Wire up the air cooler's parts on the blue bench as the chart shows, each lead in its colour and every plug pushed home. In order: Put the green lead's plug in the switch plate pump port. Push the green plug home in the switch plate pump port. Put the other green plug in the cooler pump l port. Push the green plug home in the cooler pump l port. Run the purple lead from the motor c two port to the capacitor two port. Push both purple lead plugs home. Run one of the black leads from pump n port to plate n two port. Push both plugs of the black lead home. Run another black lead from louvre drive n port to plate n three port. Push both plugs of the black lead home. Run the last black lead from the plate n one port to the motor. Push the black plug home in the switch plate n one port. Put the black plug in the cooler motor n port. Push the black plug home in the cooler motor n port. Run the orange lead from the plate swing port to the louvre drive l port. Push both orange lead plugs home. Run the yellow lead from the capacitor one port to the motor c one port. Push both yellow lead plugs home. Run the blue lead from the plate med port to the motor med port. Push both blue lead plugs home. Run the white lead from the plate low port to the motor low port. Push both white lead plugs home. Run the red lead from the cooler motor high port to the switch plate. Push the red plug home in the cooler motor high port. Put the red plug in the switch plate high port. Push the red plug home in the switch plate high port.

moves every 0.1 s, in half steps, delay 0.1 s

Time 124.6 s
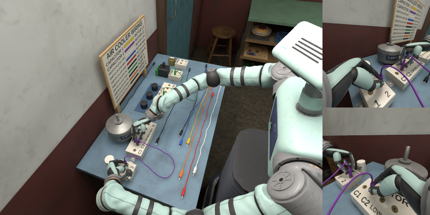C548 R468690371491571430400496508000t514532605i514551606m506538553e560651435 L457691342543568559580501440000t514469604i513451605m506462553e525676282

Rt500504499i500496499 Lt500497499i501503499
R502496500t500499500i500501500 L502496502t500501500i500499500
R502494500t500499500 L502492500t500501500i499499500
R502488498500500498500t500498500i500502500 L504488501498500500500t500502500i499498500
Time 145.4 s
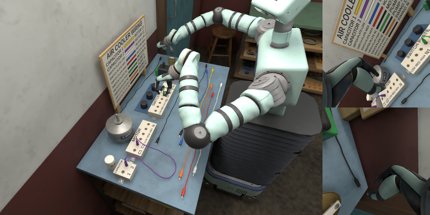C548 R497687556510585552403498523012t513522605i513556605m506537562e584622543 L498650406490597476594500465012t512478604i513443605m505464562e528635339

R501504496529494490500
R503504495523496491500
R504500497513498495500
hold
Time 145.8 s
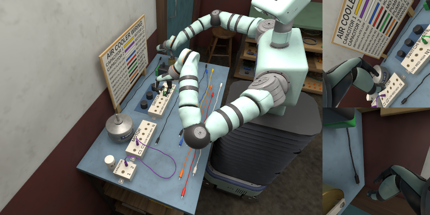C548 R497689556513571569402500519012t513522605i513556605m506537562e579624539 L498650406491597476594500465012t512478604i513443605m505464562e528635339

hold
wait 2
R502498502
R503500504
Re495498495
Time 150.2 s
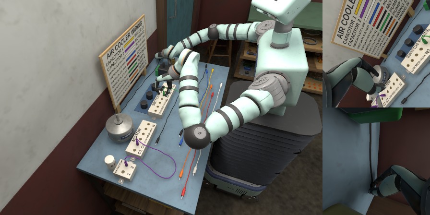C548 R493704557512571570402500518001t512530605i513551607m506537562e579643534 L498650406490597476594500465012t512478604i513443605m505464562e528635339

Rt502514495
Ri503482493m500500497
R504504499
Rm500500497
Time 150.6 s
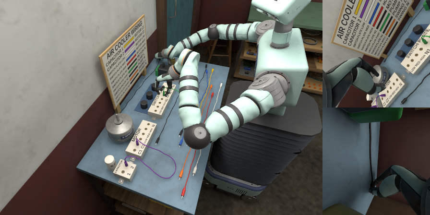C548 R493704557512571570402500518000t513531604i513550606m506537558e579643534 L498650406490597476594500465012t512478604i513443605m505464562e528635340

hold
Rm500500497
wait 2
Ri503483494m500500498
R504502501
R506496499
R508486498
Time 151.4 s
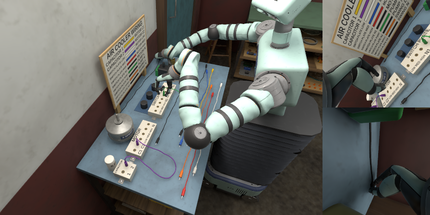C548 R493704557512571570402500518000t513531604i513550606m506537554e579643534 L498650406490597476594500465012t512478604i513443605m505464562e528635340

R507470497
R509452492t501510497i502487496m500501499
R509436484t501506498i502491497m500501500
R510420476498502500500t501507498i502490497
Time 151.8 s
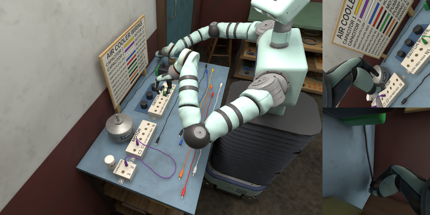C548 R495697556512571569402500518000t513531605i513550606m506538553e581638538 L498650406490597476594500465012t512478604i513443605m505464562e528635339

R510408469t501509497i502489496e503454514
R510400466496502501500t501512496i501488496
R509398462t501513496i501487496
R510398459496502499500t501514495i502486495
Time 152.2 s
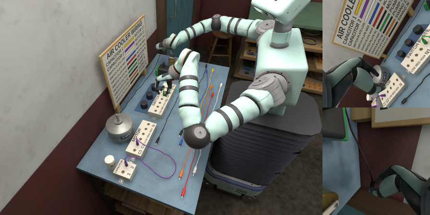C548 R496677549512573568402499519001t513530605i513549606m506538553e582628542 L498650406491597476594500465012t512478604i513443605m505464562e528635339

R508400456496504499500t502515494i503484494 L498498502498502502500
R505404450496504501500t502515495e483454485 L494496503496506503500
R501406445496502501500 L495498505496508503500
R501406443496502501500t501514495 L495498505496508503500
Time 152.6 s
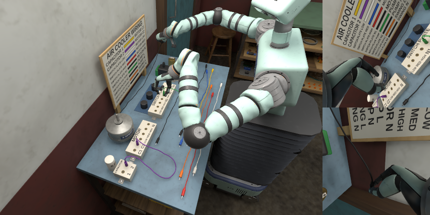C548 R498659540513574566402499520001t513530605i514549606m506538553e581620541 L497650407489596475593501463012t512478604i513443605m505464562e528636340

R503408440496502501500 L493498505496508503500
R505412440496502499500 L491498506497508505500
R514424438496502499500 L489498508497508505500
R530440433496504501500t502513496i502487495m500500499 L486502511495510505500
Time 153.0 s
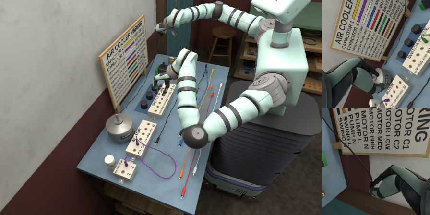C548 R498637525513577563402500521001t513530605i514549606m506538553e576608534 L494650408485595473590502456012t512478604i513443605m505464562e527640343

R545460428t502511496i501488496 L482506514493514505500
R558476423496502501500t502513496i501487495 L480510514493514507500e503546526
R568484422t502515495i501486495 L478512514493514507500e503548528
R570488421496504499500t502516495i503485495 L476512515493516507500
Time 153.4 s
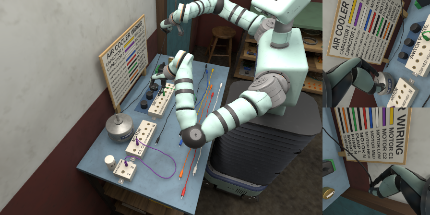C548 R509630509513578561402499522001t513530605i513549606m506538552e576599532 L489653411478593470585503448012t512478604i513443605m505464562e527648348

R570490419494504499500t502515495 L476510515491516508500
R572490419 L476510513491514508500
R572490419496504499500i502484494 L478512512493514507500
R570488421494504499500 L478512514493516507500
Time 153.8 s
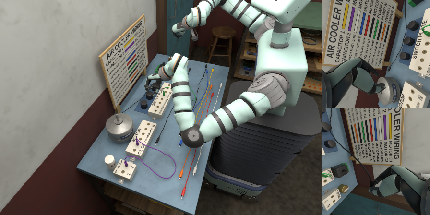C548 R524628491513580559403499523000t513531605i515549607m506538552e578584524 L482656413470590467578503438012t512478604i513443605m505464562e528653351

R570488431 L475514517494518509500
R568488450496502499500 L471520518492518510500
R566488475e520466488 L465530521490522510500
R564490504 L460536526490526510500
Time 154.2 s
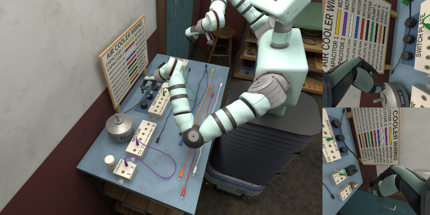C548 R539626478514581557403499524000t513531605i515549607m506538552e582572516 L475660417461586466569503428012t512478604i513443605m505464562e529656353

R559490521498502498500 L457542529488526512500
R556488528 L455546529488524512500
R545490524 L458552524490522510500
R529498515 L461558520493516507500
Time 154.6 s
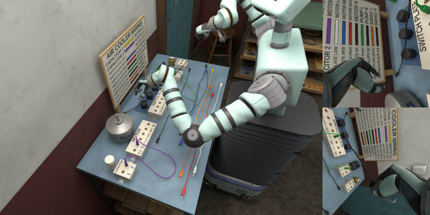C548 R550624482514582556403499525000t513531605i515549607m506538552e589568520 L466669422449580467556501417012t512478604i513443605m505464562e529658354

R509508504 L468562514497510505500
R489520494t502510497i500488496 L476562511
R479524488t502507498i500492497m500500501 L483554507
R482520489m500499502 L493536505
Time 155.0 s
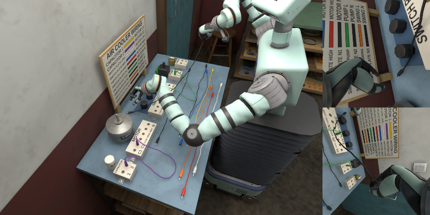C548 R552626483515582556403500525001t513531605i514549607m506538552e589568521 L458683425444576468549499413012t512478604i513443605m505464562e530661357

R491512494t501508497 L498518502
L502504500
hold
hold
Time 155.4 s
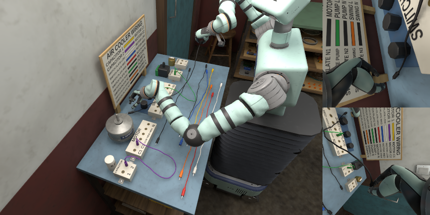C548 R549629481515582556403500525001t514530605i513550606m506537554e586570519 L456689426444577468549500413012t512478604i513443605m505464562e531663358

hold
hold
hold
hold
hold
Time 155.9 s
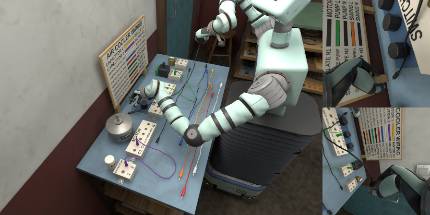C548 R549629481515582556403500525001t514530605i513549606m506537554e586570519 L456689426444577468549500413012t512478604i513443605m505464562e531663358

hold
L502502500500506502500
Rt499508498m500500501 L502510498499512504500
L501520496497520507500
L501526496498526509500
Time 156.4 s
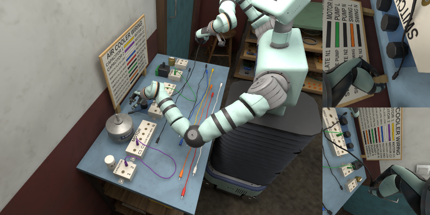C548 R549629482515582556403500525001t514530605i513549606m506537554e586570519 L456690426442576471545500411012t512478604i513443605m505464562e531663357

L499530494498526509500
L497534496497522507500
L496532499499514504500
L496528501500506502500
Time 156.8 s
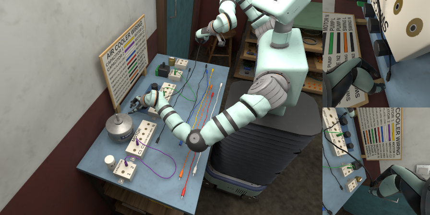C548 R549629481515582556403500525001t513530605i513549606m506537555e586570519 L455697425433571481528500404012t512478604i513443605m505464562e533663352

L498524502
L500518502
L502510502
L504506501
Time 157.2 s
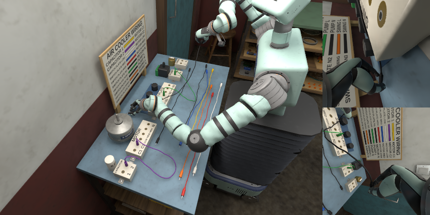C548 R549629481515582556403500525001t513530605i513549606m506537555e586570519 L454704426432571482525500403012t512478604i513443605m505464562e534665353

hold
L502500500t501499500
Lt502494499i501505499m500499499
Lt503489497i502509498m500500497
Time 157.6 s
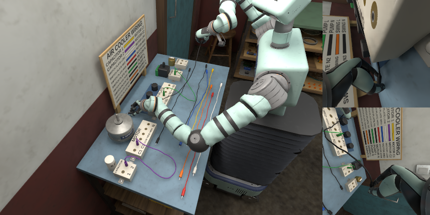C548 R549629481515582556403500525001t513530605i513549606m506537555e586570519 L454704426432571483525501403012t511478604i512443605m505464562e534665353

Lt502487496i502512497
Lt502490497m500500497
Lm500500497
hold
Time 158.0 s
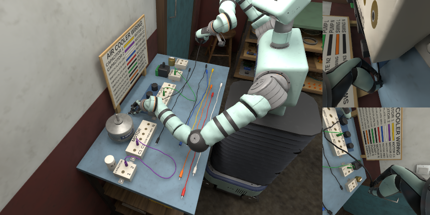C548 R549629482515582556403500525001t513530605i513549606m506537555e586570520 L454704426432571483525501403000t513469602i513448604m505464558e534665354

L502502500i502508498m500500497
Lt501495499
Lm500500497
L502504498t500494499i501508498
Li501509498m500499498
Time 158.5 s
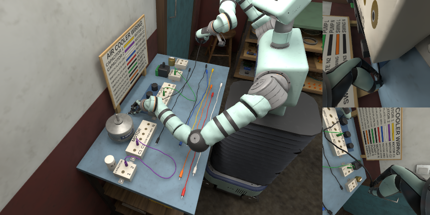C548 R549629482515582556403500525001t513530605i513549606m506537555e586570520 L454704426431571483525501403000t513469603i513449604m506464554e534665354

Lt501493498
hold
L502504498t502492498i502510497
hold
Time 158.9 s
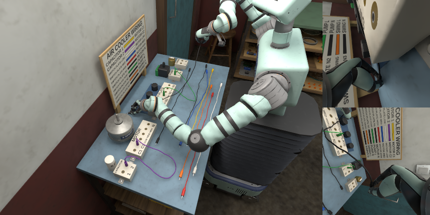C548 R549629482515582556403500525001t513530605i513549606m506537555e586570520 L454704426431571483525501403000t513469603i513449604m506463553e534665354

L502502498
L504496497
L504488497
R502496502 L507472497
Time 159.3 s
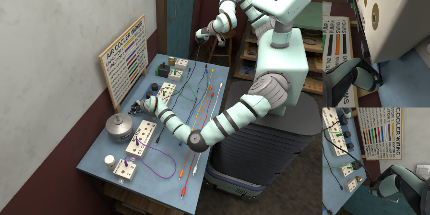C548 R549629482515582556403500525001t513530605i513549606m506537555e586570520 L455704426432571483525501403000t513469603i513449605m506463553e534665353

R503496504 L512454498500498500500t500495498i501507498
R502498512498500500500e497516517 L518438497502492498500t499498499i500503499
R500500518e499520527 L522426496503486495500m500500501
R499502525496502501500e501522528 L526416495503482493500t500496499i500504499
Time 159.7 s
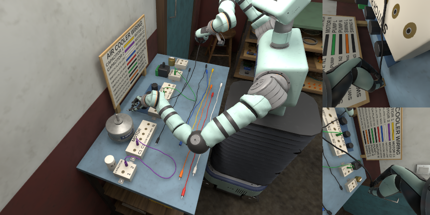C548 R548629484515582555403501525001t513530605i513549606m506537555e586572522 L458691425434572480531501405002t513470603i513449605m506463553e533662350

R497502529 L527412493503478493500t501494499i501505499
R496502531496502501500 L529408492503476493500t501493498i501507498
R496504531496502501500t500509497i501492498 L531408494505476493500t501492498i501508498m500500499
R495504536496502501500 L537414491505474493500t501491497i501509497
